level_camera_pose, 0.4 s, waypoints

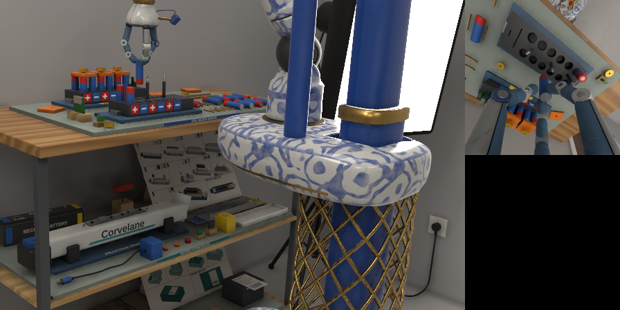R -244 158 1668, -3 100 4, -61 2 -79, 20, tips 0 -17 146, 16 8 146, -18 8 146. Base. Camera 1186, 1 24 97, 100 -5 0
R439540667497600504439502421020t500500500i500500500m500500500 B500500500

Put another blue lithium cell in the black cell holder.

R433538658500600500462500408005t500500501i496499498m504499499
